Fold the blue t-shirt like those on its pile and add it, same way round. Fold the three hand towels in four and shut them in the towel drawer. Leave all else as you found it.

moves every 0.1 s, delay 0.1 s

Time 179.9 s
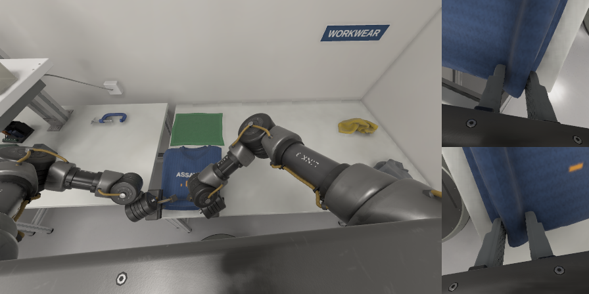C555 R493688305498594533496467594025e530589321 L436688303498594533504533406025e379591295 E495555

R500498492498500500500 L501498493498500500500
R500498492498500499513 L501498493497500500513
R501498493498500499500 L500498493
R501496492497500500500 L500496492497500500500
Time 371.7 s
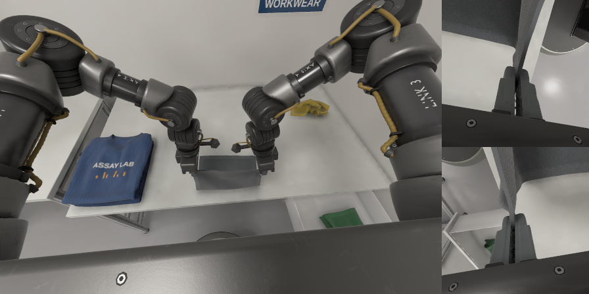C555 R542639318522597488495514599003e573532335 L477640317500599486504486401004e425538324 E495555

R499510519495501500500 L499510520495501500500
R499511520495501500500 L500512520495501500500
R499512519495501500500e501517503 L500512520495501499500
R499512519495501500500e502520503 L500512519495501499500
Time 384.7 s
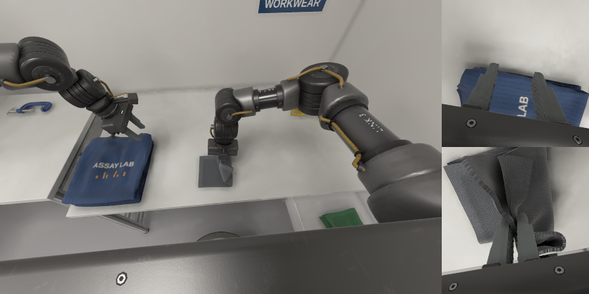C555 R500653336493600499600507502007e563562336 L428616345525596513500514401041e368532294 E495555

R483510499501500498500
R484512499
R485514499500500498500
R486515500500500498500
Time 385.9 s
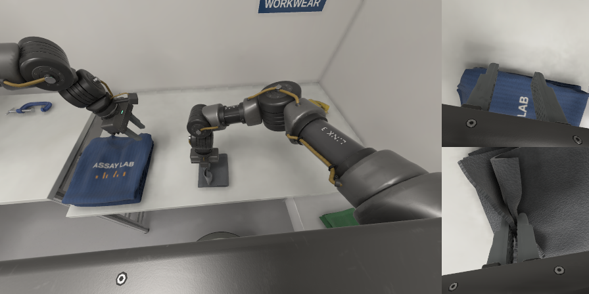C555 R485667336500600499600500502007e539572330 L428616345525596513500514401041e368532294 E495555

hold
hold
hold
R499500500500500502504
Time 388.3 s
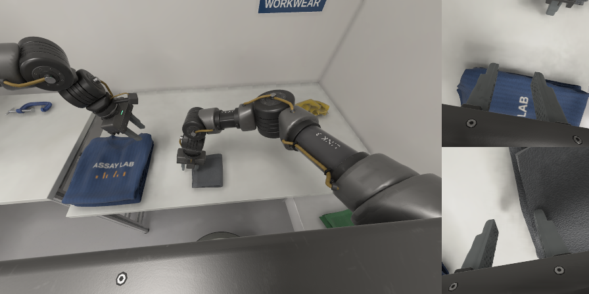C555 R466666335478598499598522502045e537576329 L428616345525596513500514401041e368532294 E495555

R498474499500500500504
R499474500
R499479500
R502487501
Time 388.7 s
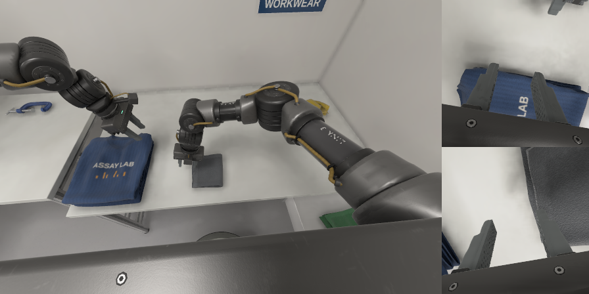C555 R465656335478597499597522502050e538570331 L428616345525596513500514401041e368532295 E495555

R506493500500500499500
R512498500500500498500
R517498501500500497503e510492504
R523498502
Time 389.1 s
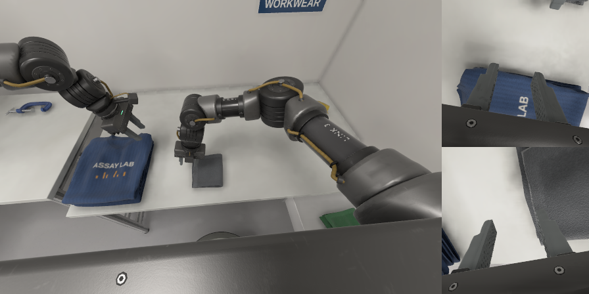C555 R467655335479598500598521502050e539568331 L428616345525596513500514401041e368532294 E495555

R529498503500500498504
R535499502500500498500
R539499502500500497500
R543500503
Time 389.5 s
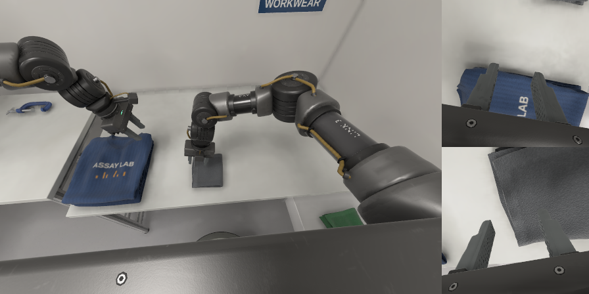C555 R478654336482598500598518502054e547566334 L428616345525596513500514401041e368532294 E495555

R546500503499500497500
R551500504
R550499504500500498503
R535500502
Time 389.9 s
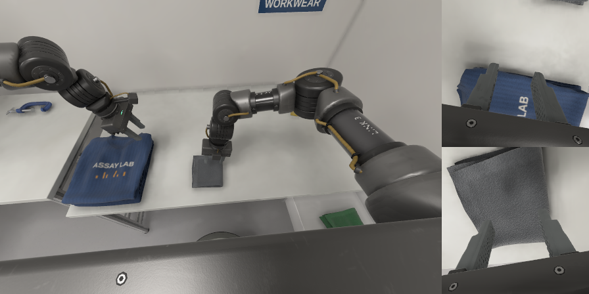C555 R498654337485599499599515502054e566565336 L428616345526596513500514401041e368532294 E495555

R516500501500500499500
hold
hold
hold
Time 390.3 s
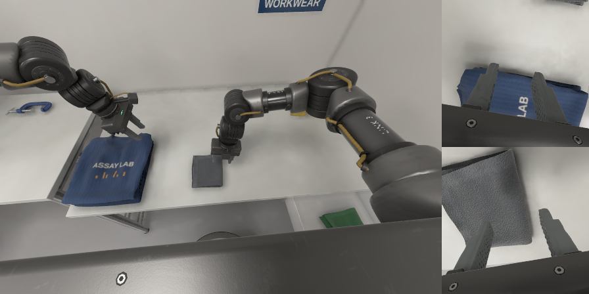C555 R502654337486599499599514502057e569565336 L428616345525596513500514401041e368532294 E495555

hold
hold
hold
R497509499
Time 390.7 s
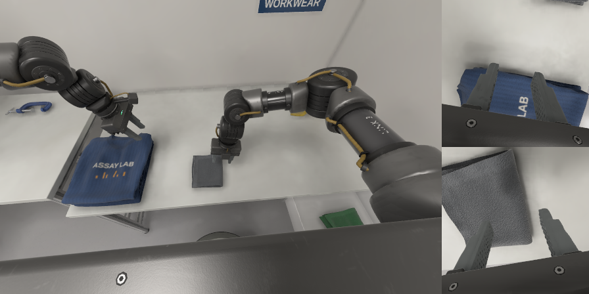C555 R502654337486599499599514502057e569565336 L428616345525596513500514401041e368532294 E495555

R494517498500500500497
R493523498500499500500
R493522498
R495522499
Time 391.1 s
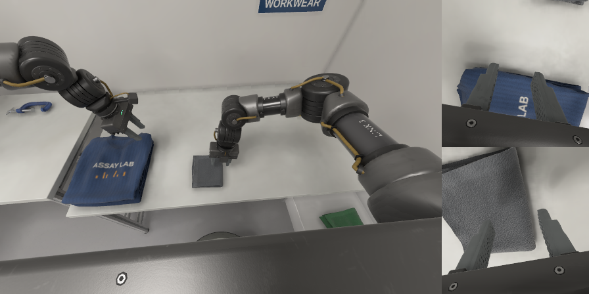C555 R500661337486599499599514503054e566570335 L428616345525596513500514401041e368532294 E495555

R496521498
R498520499
R499520499
R500518499
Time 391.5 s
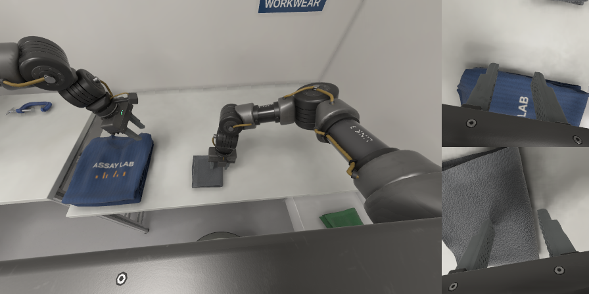C555 R499668337486599499599514503054e565574334 L428616345525596513500514401041e368532294 E495555

R499514499500500500495
R499508499
R498504499500500500490
R498503499500500500500
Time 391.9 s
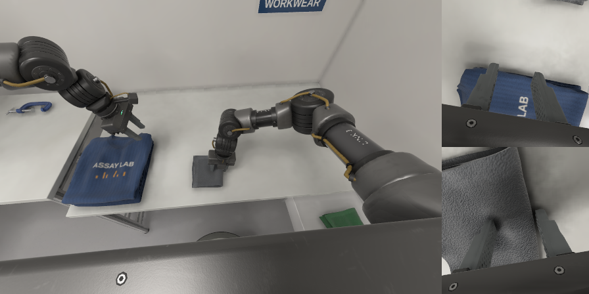C555 R498672337485599499599515503043e564578333 L428616345525596513500514401041e368532295 E495555

R498503500500500500493
R497503500
R498504500500500500494
R497504500
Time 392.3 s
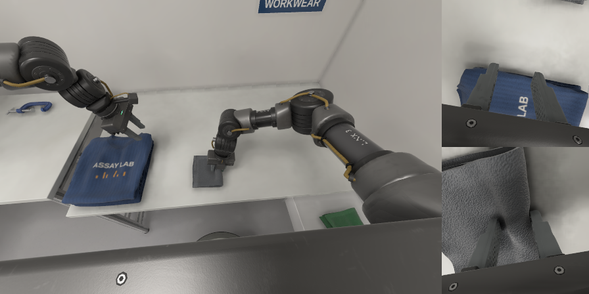C555 R497672337484599499599516503031e563578333 L428616346525596513500514401041e368532295 E495555

R497504500500500500493
R497504499
R497505499499500500492
R496505499
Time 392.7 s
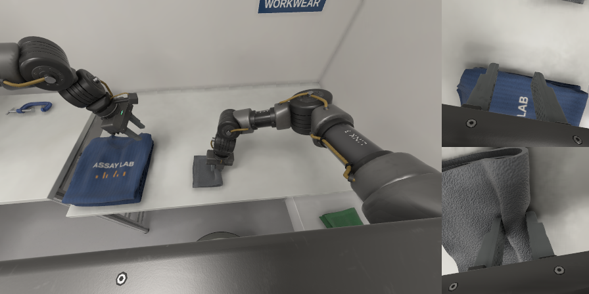C555 R496672337483599500599517503022e563578333 L428616346525596513500514401041e368532295 E495555

R497505499500500500490
R496505499500500500500e496501499
R497506499500500500492e496501499
R496506499e495501499
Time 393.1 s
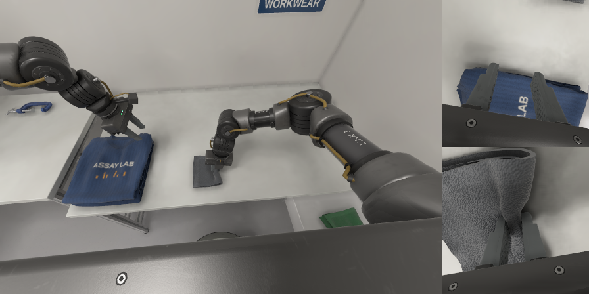C555 R495672337483598500598517503015e562578333 L428616346525596513500514401041e368532295 E495555

R497506499500500500492
R498506499499500500492
R499506499499500500493
hold
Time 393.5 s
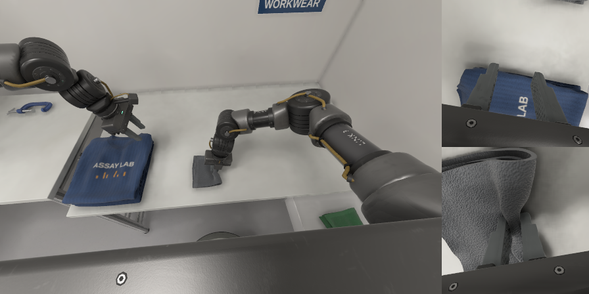C555 R494672337482598499598518503014e561578333 L428616346525596513500514401041e368532295 E495555

hold
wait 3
R497501499
R496497499500500499500
R495493499
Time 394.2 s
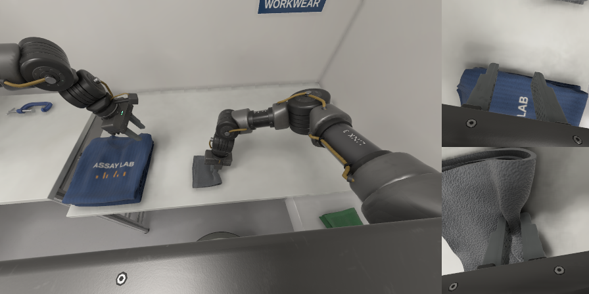C555 R493671336483598499598517503011e561577333 L428616345525596513500514401041e368532295 E495555

R496489500500500499494
R497485500500500499494
R498483499500500499495
R500482499500499498500
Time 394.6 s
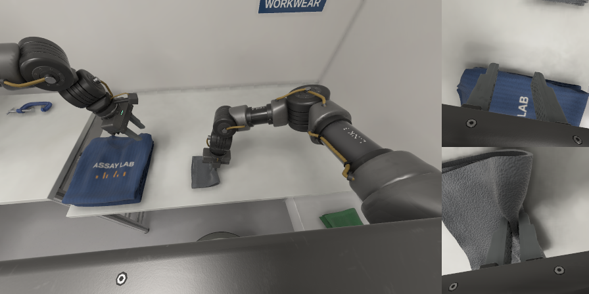C555 R492666336484599500599516503010e559574334 L428616345525596513500514401041e368532294 E495555

R501480499500499498500
R501477499500499497500
R501474498
R501473498500499497500
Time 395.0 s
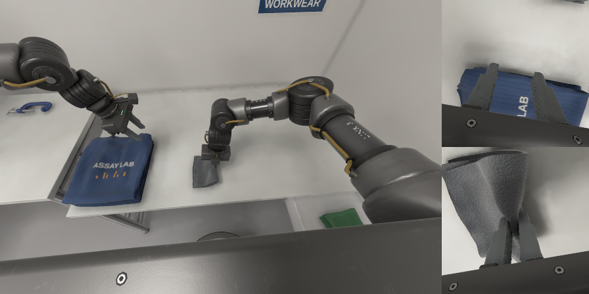C555 R493659336487599500599513504010e559570335 L428616345525596513500514401041e368532294 E495555

R502472497500499497500
R502473496500499497500
R502474496500499497500e494472503
R502477496499499497500e493469502 Le501498500
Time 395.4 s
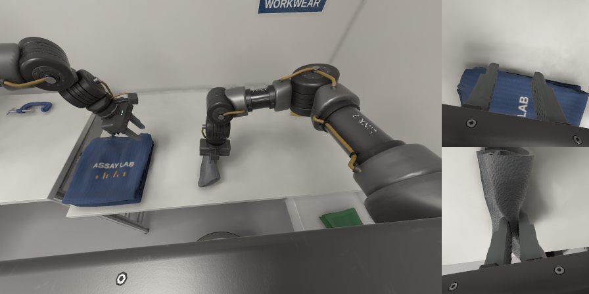C555 R493648334490600500599510505010e557560336 L428616345525596513500514401041e368532294 E495555

R503480497500499497500e494472501
R507482496500499497500e499479502
R514485496e507479502
R524485496500499498500e515474501
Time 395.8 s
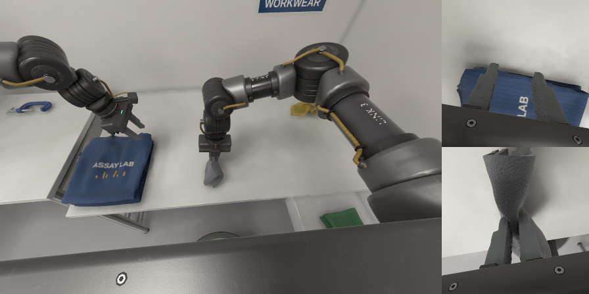C555 R495641333493600500600507506010e556552336 L428615345525596513500514401041e369530294 E495555

R534484497500499498500
R544487496500499497500
R549487497
R554489496499499498500
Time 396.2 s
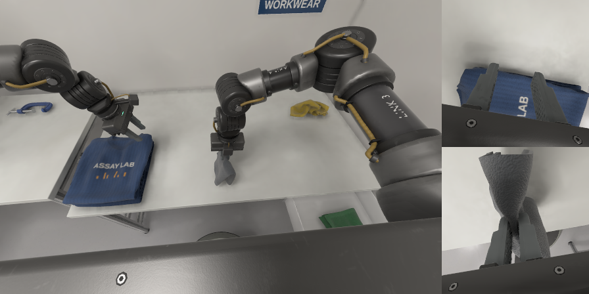C555 R510636332496600500600504507010e569544337 L428617345525596513500514401041e369532295 E495555

R556491496499498497500
R556493495
R553496495500499497500e543485490
R552498493e541482487
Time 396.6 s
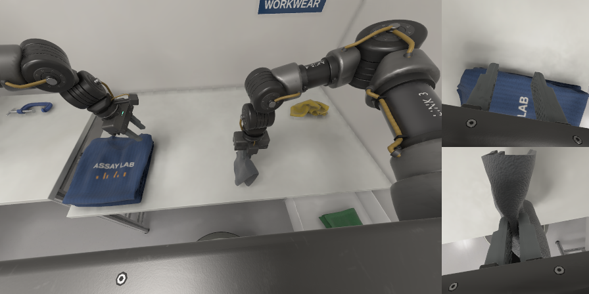C555 R528634330498600500600502509010e583542335 L428617345525596513500514401041e369532295 E495555

R552499492e544486485
R554499491e553493481
R557500491e556499477
R559501490e558501472
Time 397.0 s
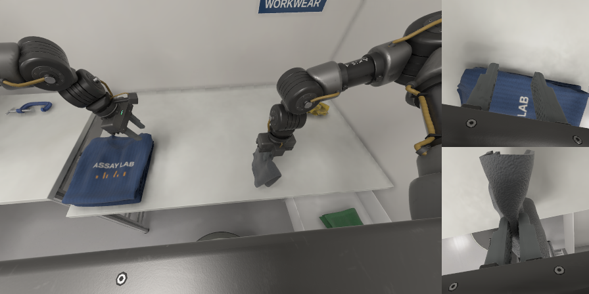C555 R548632327500600500600501509010e600536329 L428616345526596513500514401041e369531294 E495555

R560499490e558501467
R559500487e556503463
R557499486e554503459
R555500485e549505457
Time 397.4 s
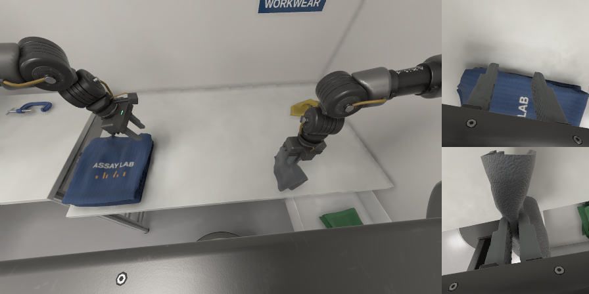C555 R573633323500600500600501509010e627537313 L428616345525596513500514401041e369531294 E495555

R552500484e545506455
R546500482e540506456
R540500480
R535501477
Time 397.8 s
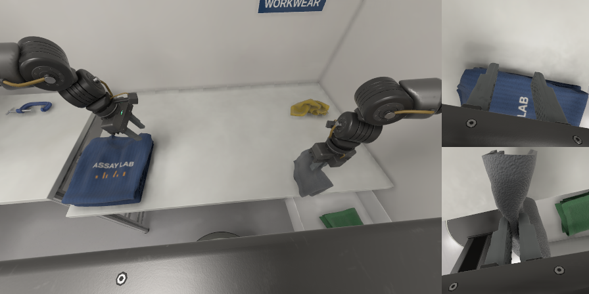C555 R591633316499600500600501509010e643540296 L428616345525596513500514401041e368531294 E495555

R533502473
R531504467
R531506462
R530509459
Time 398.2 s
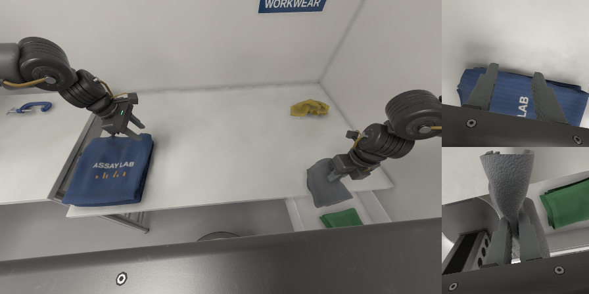C555 R602634306500600500600500509010e651543284 L428616345525596513500514401041e369531294 E495555

R528510458
R524512459
R520513462
R514513469
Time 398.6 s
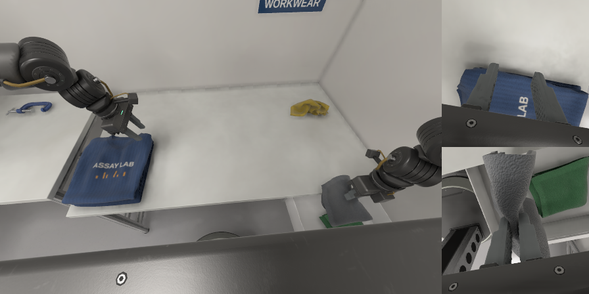C555 R611638291500600500600500509010e659551262 L428616345525596513500514401041e368531295 E495555

R510513475e505507468
R506514483500500500500e503502480
R503515488e502498489
R501517491500500501500e501498495
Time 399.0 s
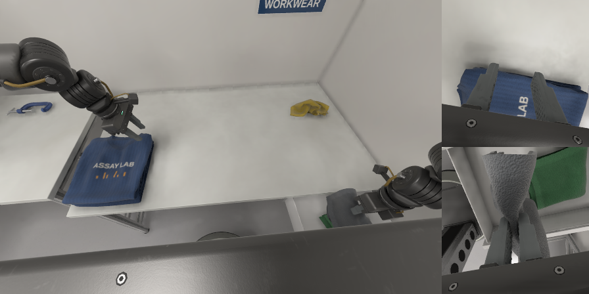C555 R615644282500600499600500509010e660555248 L428616345525596513500514401041e368531295 E495555

R500518492
R499520492
R498521493501500501500
R497523494500500502500
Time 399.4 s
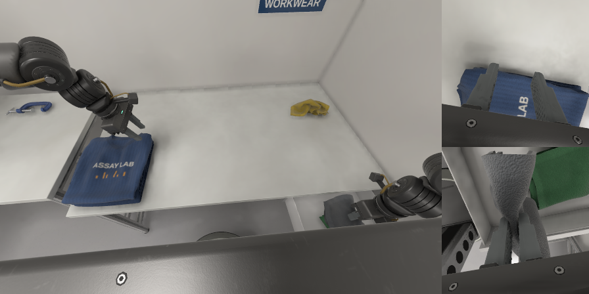C555 R615651279499600499600501509010e660554248 L428616345525596513500514401041e368531294 E495555

R497524495
R496525496
R496524497500500501500
R497516498
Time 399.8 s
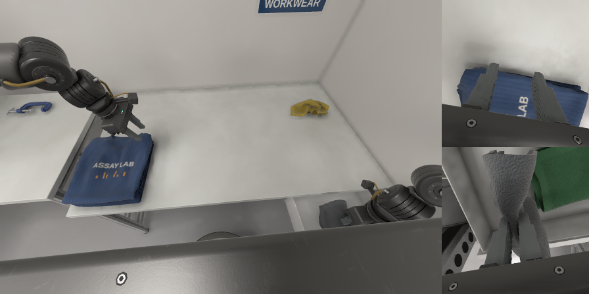C555 R614661277497600499600503509010e660556253 L428616345525596513500514401041e368531294 E495555

R498507499
hold
hold
hold
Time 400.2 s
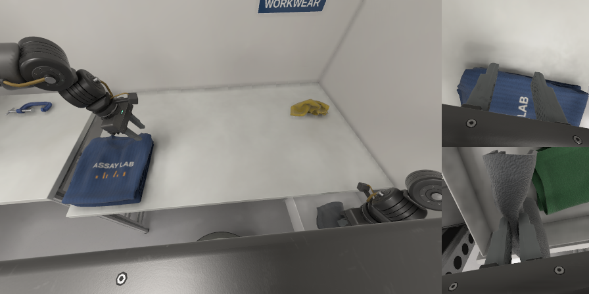C555 R613663277497600499600503509010e660556254 L428616345525596513500514401041e369531294 E495555

hold
hold
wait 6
R506506501500499501500
R511513501500499502500
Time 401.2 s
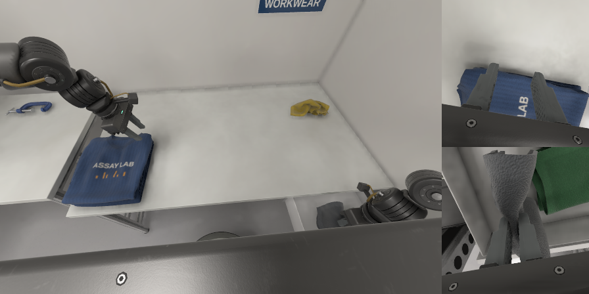C555 R613663277497600499600504509010e660556254 L428616345525596513500514401041e369531294 E495555

R516517501500500503500
R516517501500500503500
R517515502500500503500
R517514502500500503500
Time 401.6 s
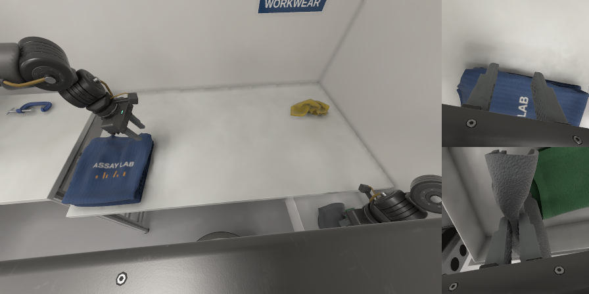C555 R618668277494600499599506509010e660556252 L428616345525596513500514401041e368531294 E495555

R517513502
R518512501500500502500
R519511501500500502500
R520510501500500502500
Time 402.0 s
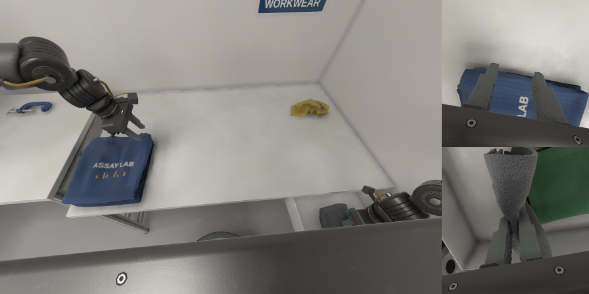C555 R625674278490600499599510509010e660556251 L428616345525596513500514401041e369531294 E495555

R519509501500500502500
R519509502500500502500
R518509502500500502500
R518510502500500502500
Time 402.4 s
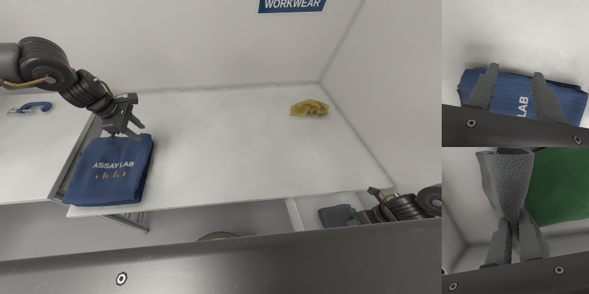C555 R633677279488599499599512509010e660556251 L428616345525596513500514401041e369531294 E495555

R517511501
R516512501
R516512502
R515512501
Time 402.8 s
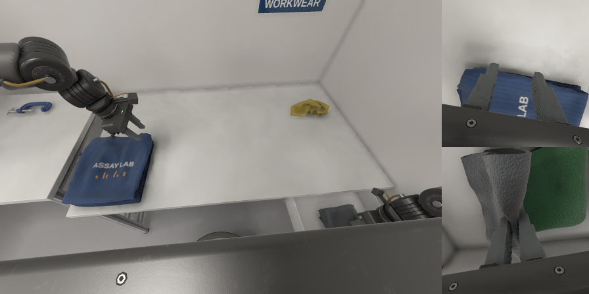C555 R639682279486599498599514509010e660557254 L428616345525596513500514401041e368531294 E495555

R515512501500500499500
R514512501
R513513501e498509506 Le500500501
R512513502
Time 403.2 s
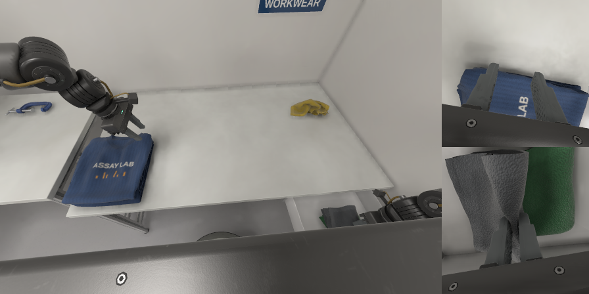C555 R644686280487599498599513509010e659560258 L428616345525596513500514401041e368531294 E495555

R509509500
hold
R501500501501500499500
hold
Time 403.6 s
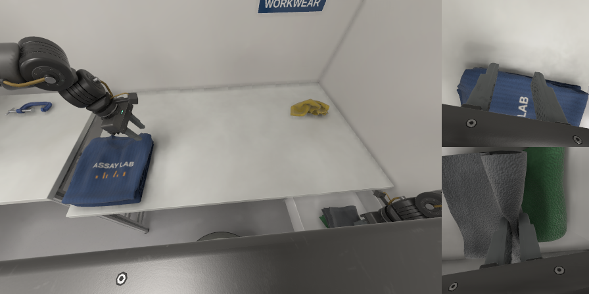C555 R647689280487599498599513509010e658562259 L428616345525596513500514401041e368531294 E495555

hold
hold
R502506500
R505511500
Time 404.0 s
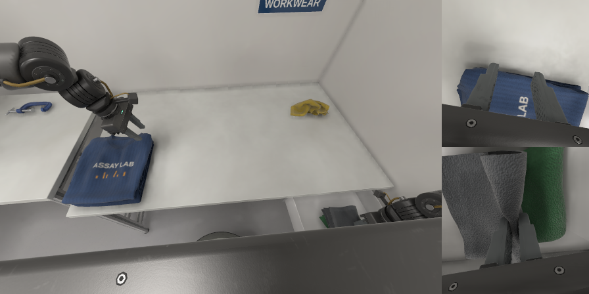C555 R647689280488599499599512509010e659561258 L428616345525596513500514401041e369531294 E495555

R506514500
R506512500500500499500
R504510500
R504508500500500498509
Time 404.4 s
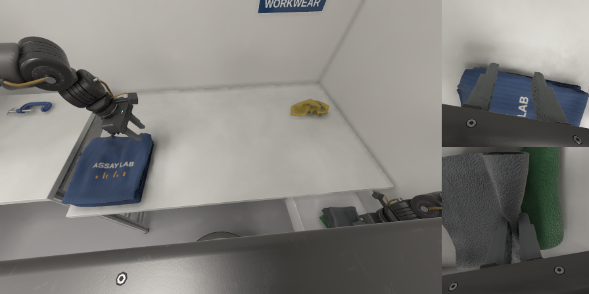C555 R649694280489599499599512509010e658565261 L428616345525596513500514401041e368531294 E495555

R502506500
R502504500500500498510
R502503500500500497508
R502502500500500497508
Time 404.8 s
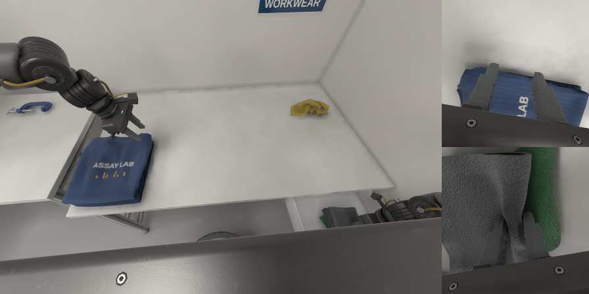C555 R650696280491600499599509509020e657567263 L428616345525596513500514401041e368531294 E495555

R502501500
R504500500500500498520
R506500500
R507499501501500498513
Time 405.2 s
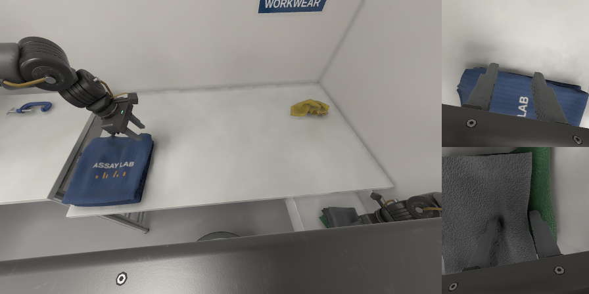C555 R652697280494600499599506509038e657567263 L428616345525596513500514401041e369531294 E495555

R507499501501500498500
R505498501500500498500
R503495500500500498500
R501490500500500498500
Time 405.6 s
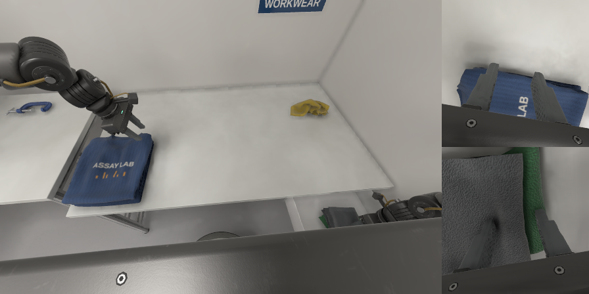C555 R654696281496600499600504509048e657567263 L428616345525596513500514401041e369531294 E495555

R500483500
R500477501500500499500
R500472503500500499500
R500470502500500499503
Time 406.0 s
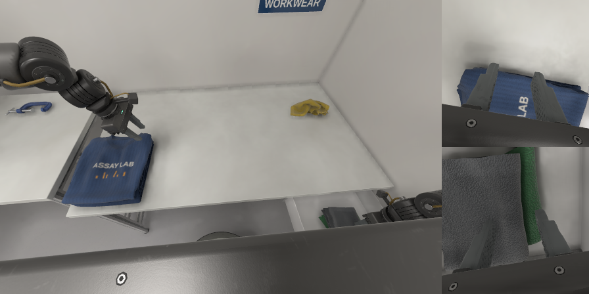C555 R654690281498600500600502509048e658562259 L428616345525596513500514401041e368531294 E495555

R500469503500500498500
R500470503500500499504
R499472505500500499500
R497472507
